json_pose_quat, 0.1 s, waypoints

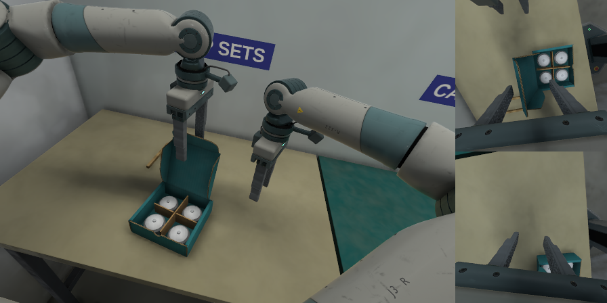R 507 -303 138, -10 -2 -100, -93 35 8, 58. L 525 -104 223, 2 0 -100, -98 19 -3, 85. Camera 85 -230 585, 77 5 -63, 17 -98 13
{"right": {"position": [0.507, -0.303, 0.138], "rotation": [0.044, 0.568, -0.822, -0.020], "gripper": 0.058}, "left": {"position": [0.525, -0.104, 0.223], "rotation": [0.008, -0.635, 0.773, -0.009], "gripper": 0.085}}

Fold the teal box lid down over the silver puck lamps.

{"right": {"position": [0.508, -0.303, 0.137], "rotation": [0.042, 0.570, -0.820, -0.023]}, "left": {"position": [0.526, -0.103, 0.199], "rotation": [0.008, -0.636, 0.771, -0.009]}}
